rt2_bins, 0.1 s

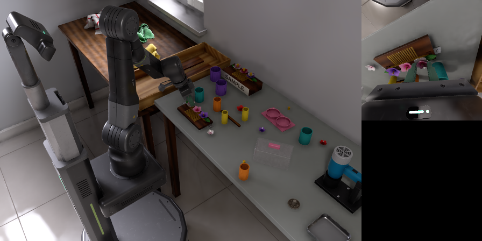R 443 75 53, 32 -11 -94, 32 95 0, 27. Base. Camera -240 -916 1068, 39 62 -69, 82 -57 -5

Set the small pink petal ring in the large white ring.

0 128 128 128 128 128 128 157 128 128 128
